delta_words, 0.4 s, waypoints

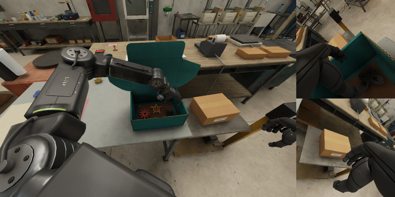R 412 335 129, 0 100 0, 42 0 91, 45, tips 13 11 104, 18 68 105, 3 68 105, -11 69 102, -23 70 92. L 132 442 359, 0 100 0, -99 0 -12, 69, tips 13 2 104, 20 -80 105, 5 -80 105, -8 -34 55, -18 -33 50. Base. Head 25 48. Camera 577, 0 74 67, 100 0 0

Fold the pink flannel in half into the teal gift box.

R left 76 down 20 away 74 tipaway 0t500500500i500500500m500500500r500500500l500500500 L left 24 up 46 near 2 ccw 27 open 1t500501500i500500500m500501500r500500500l500500499 B500500500 E499500
